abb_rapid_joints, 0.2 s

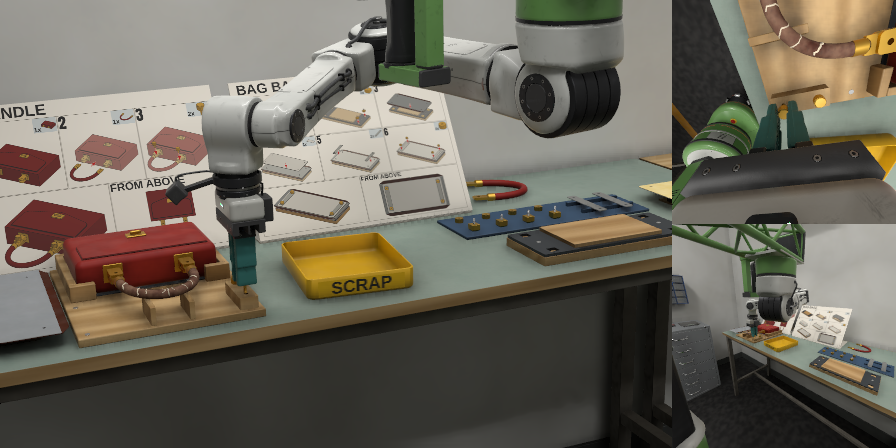R joints -3 95 -98 123 90 -81 -132, 592 378 48, 0 0 -100, 98 -21 0, 14. Torso joints 293. Base. Camera -758 1048 563, 82 -50 -28, -53 -85 -4
MoveAbsJ [-2.8,94.9,-98.3,123.1,89.8,-80.5,-132.1], vmax, fine, tool0;
g_MoveTo 13.9;
Set_torso [293.1];
Set_base [0.0,0.0,0.0];

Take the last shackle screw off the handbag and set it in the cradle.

MoveAbsJ [-2.8,94.1,-99.2,123.0,88.6,-80.1,-131.9], vmax, fine, tool0;
g_MoveTo 0.0;
Set_base [0.1,0.0,0.0];
